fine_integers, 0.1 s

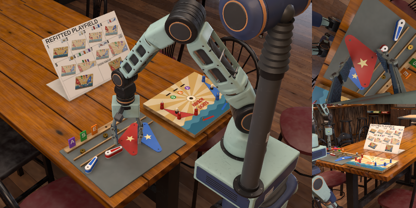R 414 164 117, 0 0 -100, 70 71 1, 72. Base. Camera -446 907 1154, 55 -57 -61, -72 -69 0
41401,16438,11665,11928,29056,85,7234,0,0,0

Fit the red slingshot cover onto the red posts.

41701,9926,11665,8177,30369,-39,6285,-13,16,-1
